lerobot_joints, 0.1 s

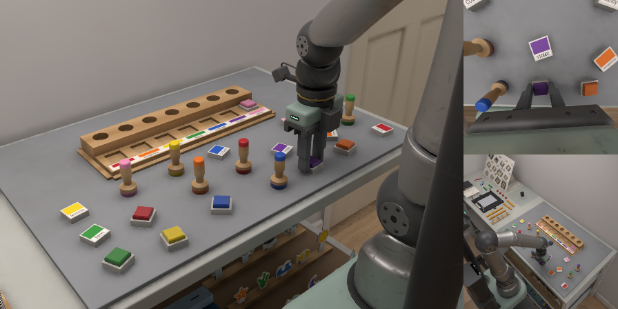R joints 5 -10 -7 144 -2 47 -16, 290 -55 889, 0 0 -100, 10 -100 0, 32. Torso joints 401. Camera -229 556 1371, 67 -54 -51, -64 -77 -1
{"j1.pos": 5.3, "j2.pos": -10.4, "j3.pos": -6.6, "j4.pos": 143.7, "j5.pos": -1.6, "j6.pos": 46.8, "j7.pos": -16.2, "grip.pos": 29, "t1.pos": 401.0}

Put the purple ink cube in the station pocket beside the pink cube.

{"j1.pos": 5.3, "j2.pos": -11.2, "j3.pos": -6.5, "j4.pos": 143.0, "j5.pos": -1.7, "j6.pos": 48.3, "j7.pos": -16.1, "grip.pos": 20, "t1.pos": 401.0}
